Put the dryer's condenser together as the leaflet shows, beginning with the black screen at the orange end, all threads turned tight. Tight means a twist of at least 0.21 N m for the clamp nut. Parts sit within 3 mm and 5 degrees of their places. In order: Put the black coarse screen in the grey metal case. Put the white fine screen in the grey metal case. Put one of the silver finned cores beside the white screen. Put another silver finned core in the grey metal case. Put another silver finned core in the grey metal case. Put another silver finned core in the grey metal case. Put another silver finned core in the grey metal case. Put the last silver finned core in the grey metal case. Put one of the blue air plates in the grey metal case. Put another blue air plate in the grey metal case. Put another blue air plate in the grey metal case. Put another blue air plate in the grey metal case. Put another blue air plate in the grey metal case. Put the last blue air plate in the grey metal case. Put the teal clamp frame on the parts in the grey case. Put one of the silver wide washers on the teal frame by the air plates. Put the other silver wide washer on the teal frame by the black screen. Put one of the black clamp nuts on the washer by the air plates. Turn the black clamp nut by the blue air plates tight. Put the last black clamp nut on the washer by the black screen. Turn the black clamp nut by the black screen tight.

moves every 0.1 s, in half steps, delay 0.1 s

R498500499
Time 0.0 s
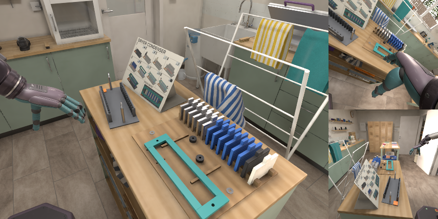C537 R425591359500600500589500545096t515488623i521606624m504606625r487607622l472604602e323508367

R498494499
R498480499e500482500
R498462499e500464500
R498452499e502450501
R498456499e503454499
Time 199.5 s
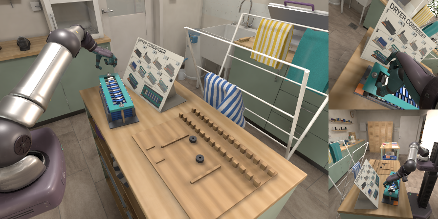C537 R418619512500600500592500539040t514509615i515585616m506543573r490541563l478540557e416554413

hold
Rr500499502l500500501
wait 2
Rt500498502i501503503m500500504
Rt501492506i503510507m499505522
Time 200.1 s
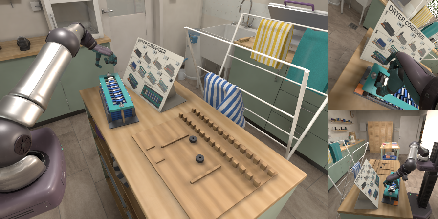C537 R418618512500600500592500539039t515510615i515584617m506543574r490540566l478540559e416554413

Rt500485508i504513508m498528543
Rt496483505i505513504m499552542l501499501
Rt500488502i506507501m501554525
Rt502494500i504505500m502533506
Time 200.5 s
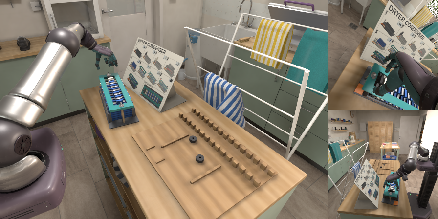C537 R418618512500600500592500539075t514494623i519600625m504570619r490540566l478540559e416554413

Rt502498500i503504500m501516501
Rt500499500m501506500
R502498492500498500500t499505501i500493501m501492500
R515498477500492500500t500511502i500488501m500489500e534480485
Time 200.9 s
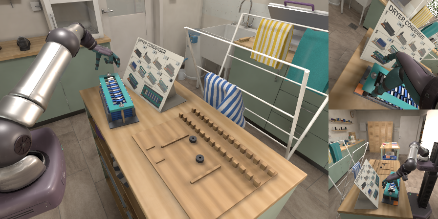C537 R418618512500600500592500539096t515488623i524605625m506606626r490540566l479539560e416554413

R537496454500484500500t500515501m500489500e566454464
R562496427500474500500t500512500i500495498m500488500
R581496405500466500500t500509500i500493499m500488500
R589498390500460500500t500511500i500489500m500488500
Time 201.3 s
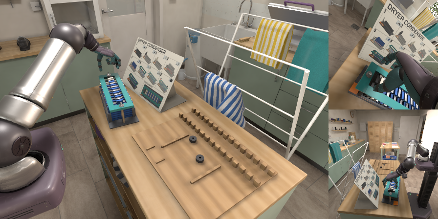C537 R423618507501600500589499545073t515503625i524592626m506591626r490540566l479539560e424548408

R592498382499458502500t500510500i500488500m500495500e603414386
R593500380499458502500t500502500i500496500m500495500e594426381
R594500381499458502500t500502500i500497500e585436378
R594500381500458500500e575446375
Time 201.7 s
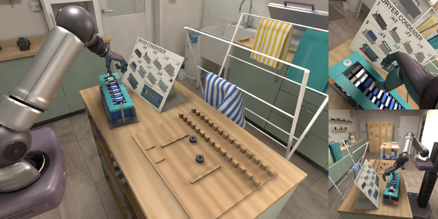C537 R437618491500600501577499564052t515513625i524580625m506581626r490540566l479539560e441533391

R594498381500458500500t500506499i500496500m500497499r500500497l500500498
R596498382500458500500t500501500i500499500m500499500r499500500l500500499
R595498384499458502500t499500500m500501500r500500501l500500501
R595498384499456502500t500499500l500500501e562488370
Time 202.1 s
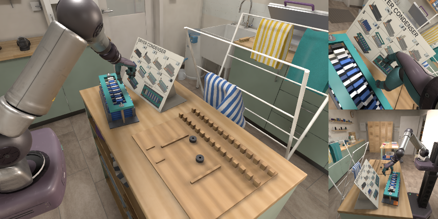C537 R452618473500600501561499579046t515516624i524578626m506577625r490540565l479539558e451525371

R595498384500458500500m500501500e568506366
R598498383500458500500
R598498383500458500500
R597500385500456500500
